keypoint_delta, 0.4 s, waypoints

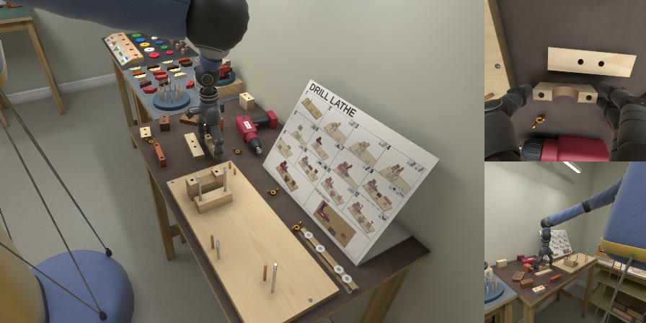R -107 717 994, 0 100 0, -39 0 92, 119, tips 0 -72 177, 15 70 179, -15 70 179. Base. Camera 749, 0 63 78, 100 0 0

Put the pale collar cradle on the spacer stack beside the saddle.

R500500500491501521509501478t500512500i500488500m500488500 B500500500
